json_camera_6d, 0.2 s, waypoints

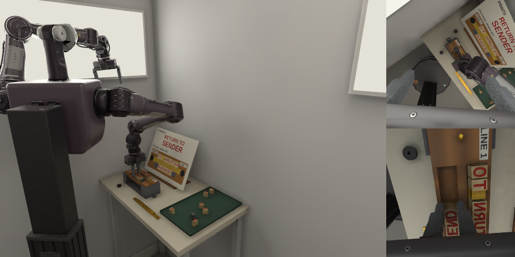R -332 262 1440, 0 96 28, 75 -19 63, 19. L -455 -250 1347, 11 91 39, 99 -11 0, 110. Base. Camera 738, -1 -96 -28
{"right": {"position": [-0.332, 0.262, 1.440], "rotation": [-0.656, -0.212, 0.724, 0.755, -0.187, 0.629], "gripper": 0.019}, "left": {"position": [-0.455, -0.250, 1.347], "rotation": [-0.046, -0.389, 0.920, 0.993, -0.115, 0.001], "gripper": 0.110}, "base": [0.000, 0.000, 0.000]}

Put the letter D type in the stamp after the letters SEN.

{"right": {"position": [-0.332, 0.266, 1.439], "rotation": [-0.651, -0.203, 0.731, 0.759, -0.190, 0.623], "gripper": 0.011}, "left": {"position": [-0.456, -0.250, 1.348], "rotation": [-0.046, -0.389, 0.920, 0.993, -0.115, 0.001], "gripper": 0.110}, "base": [0.000, 0.000, 0.001]}
